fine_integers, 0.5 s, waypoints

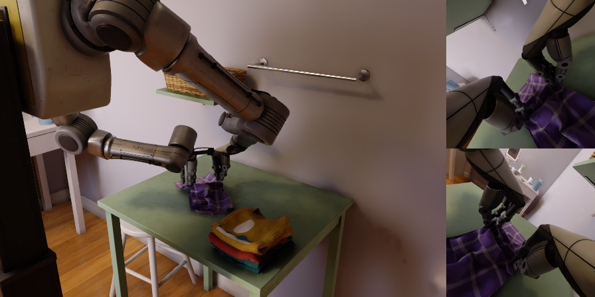R 603 -34 67, 0 4 -100, 9 100 4, 0, tips 18 47 134, 26 57 136, 6 54 134, -11 56 131. L 507 26 67, 4 4 -100, -73 -68 -5, 0, tips 17 -39 134, 26 -52 135, 8 -51 135, -11 -51 131. Base. Camera -352 -831 662, 72 59 -36, 64 -77 0
60272,-3352,6704,1347,31351,620,0,1795,4680,13374,2555,5690,13618,589,5355,13423,-1107,5581,13116,50703,2638,6664,-28383,12312,-310,0,1662,-3900,13437,2607,-5211,13503,824,-5074,13510,-1121,-5108,13142,0,0,0

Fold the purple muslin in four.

59726,-3207,6690,1465,31345,618,4575,1384,1972,13404,2466,8173,13509,593,8186,13620,-1111,8252,13096,50706,2639,6653,-28350,12321,-344,48,2022,-6971,12068,1988,-3548,12686,532,-4197,12986,-1122,-5107,13144,-21,-20,0
